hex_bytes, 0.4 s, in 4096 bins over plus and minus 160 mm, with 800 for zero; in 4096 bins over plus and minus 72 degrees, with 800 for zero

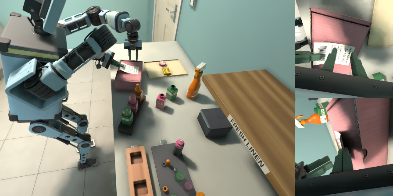R -147 621 895, 89 46 -5, -46 89 3, 0. L -69 583 938, 0 100 -7, 100 -1 -4, 34. Base. Camera 735, 3 72 70, 100 -4 0

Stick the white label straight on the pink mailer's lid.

7F989082B800800800FFF661807A74800800800B0D800800800
